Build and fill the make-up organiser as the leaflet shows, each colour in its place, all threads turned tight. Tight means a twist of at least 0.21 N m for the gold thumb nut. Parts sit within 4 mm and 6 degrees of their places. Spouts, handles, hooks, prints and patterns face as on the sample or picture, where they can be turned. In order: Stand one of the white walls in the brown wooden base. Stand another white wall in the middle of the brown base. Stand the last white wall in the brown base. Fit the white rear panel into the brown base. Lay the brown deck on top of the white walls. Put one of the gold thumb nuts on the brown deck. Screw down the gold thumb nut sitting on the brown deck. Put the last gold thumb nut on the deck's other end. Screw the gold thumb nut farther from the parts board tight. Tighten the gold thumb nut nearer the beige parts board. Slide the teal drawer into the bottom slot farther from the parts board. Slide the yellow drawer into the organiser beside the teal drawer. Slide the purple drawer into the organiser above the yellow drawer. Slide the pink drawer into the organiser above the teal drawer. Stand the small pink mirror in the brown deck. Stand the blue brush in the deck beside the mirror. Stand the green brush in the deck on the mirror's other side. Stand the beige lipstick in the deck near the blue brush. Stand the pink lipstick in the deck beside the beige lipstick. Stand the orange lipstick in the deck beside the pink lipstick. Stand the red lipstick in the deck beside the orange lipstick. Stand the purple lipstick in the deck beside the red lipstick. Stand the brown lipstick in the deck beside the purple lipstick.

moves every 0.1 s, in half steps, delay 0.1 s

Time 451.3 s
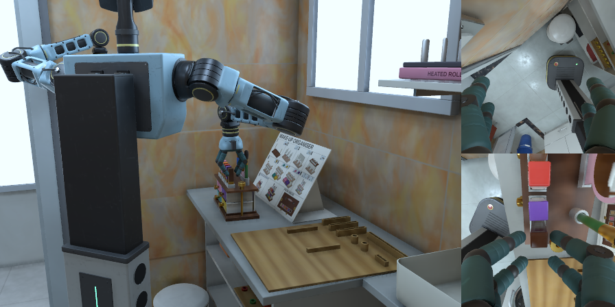C513 R501594611502600502597498523028t518478631i519522631m481521631r481479631e545538548 L376528647500600500594500465112t519566631i519434631m481434631r481566631e316498606

R496460498
R490462495
R481468493
R471474492
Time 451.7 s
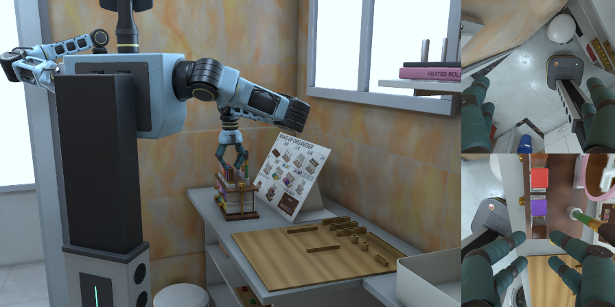C513 R500588610502600502597498523027t518478631i519521631m481521631r481478631e546536549 L376528647500600500594500465112t519566631i519434631m481434631r481566631e316498606

R471482492
R479490492
hold
hold
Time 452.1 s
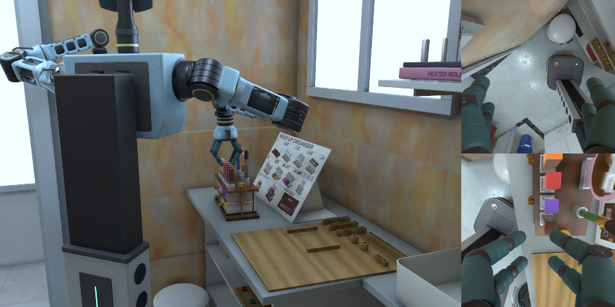C513 R496585610502600502597498523027t518478631i519521631m481521631r481478631e545536551 L376528647500600500594500465112t519566631i519434631m481434631r481566631e316498606

hold
R490492504500488500500t500495500i500506500m500506500r500494500
R478486509500476500500t500483500i500518500m500518500r500483500
R464478514500464500500t500475500i500526500m500526500r500475500
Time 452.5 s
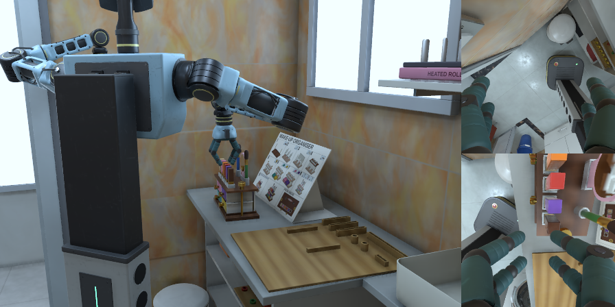C513 R494584610502600502596498527033t518475631i519524631m481524631r481476631e545536552 L376528647500600500594500465112t519566631i519434631m481434631r481566631e316498606

R456474516500458500500r500479500
R454472517500454500500
R453472520500454500500t500496500m500506500
R453472520500454500500
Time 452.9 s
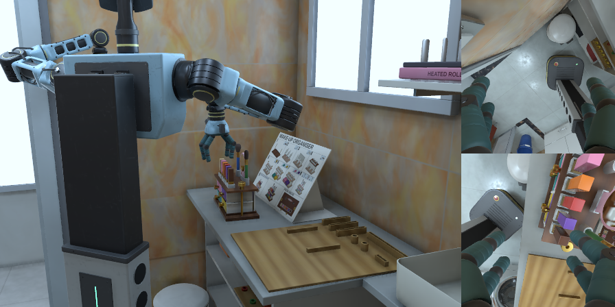C513 R487580613502600502587498549078t518453631i519547631m481546631r481454631e542536559 L376528647500600500594500465112t519566631i519434631m481434631r481566631e316498606

R452472518500454500500
R452472518500452500500e476480548
R454472517500452500500e479472546
R457474518501454502500e478470544
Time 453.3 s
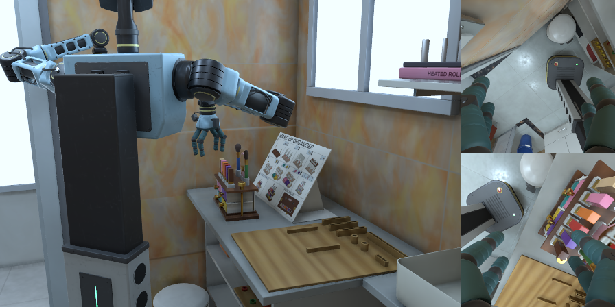C513 R479575617501600502570498571080t518452631i519548631m481548631r481452631e537535567 L376528647500600500594500465112t519566631i519434631m481434631r481566631e316498606

R459474517501458502500
R464478514501464502500
R469480510500468500500e482476531
R480486506500480500500
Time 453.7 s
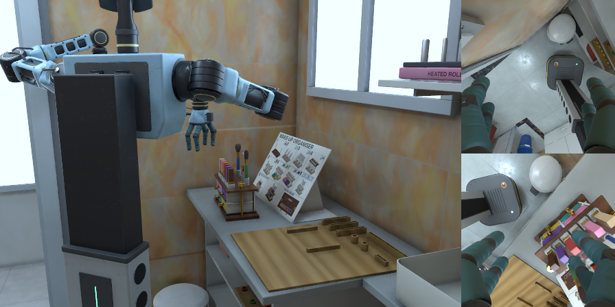C513 R472571620500600502551498586080t518452631i519548631m481548631r481452631e533530574 L376528647500600500594500465112t519566631i519434631m481434631r481566631e316498606

hold
hold
hold
hold
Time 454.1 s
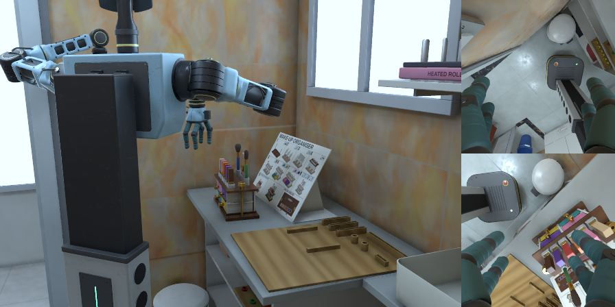C513 R470570621500600502545498589080t518452631i519548631m481548631r481452631e532528577 L376528647500600500594500465112t519566631i519434631m481434631r481566631e316498606

hold
hold
hold
hold
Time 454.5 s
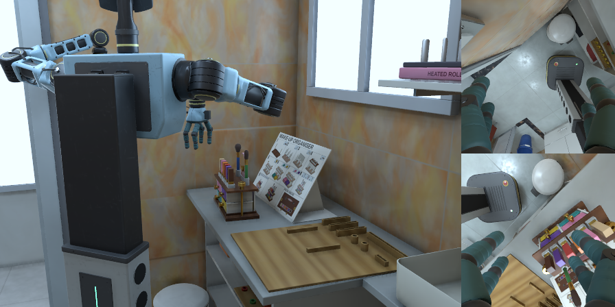C513 R470570621500600502545498589080t518452631i519548631m481548631r481452631e532528577 L376528647500600500594500465112t519566631i519434631m481434631r481566631e316498606

hold
hold
hold
hold
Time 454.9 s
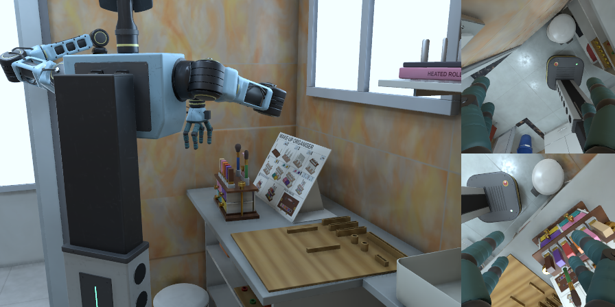C513 R470570621500600502545498589080t518452631i519548631m481548631r481452631e532528577 L376528647500600500594500465112t519566631i519434631m481434631r481566631e316498606

done
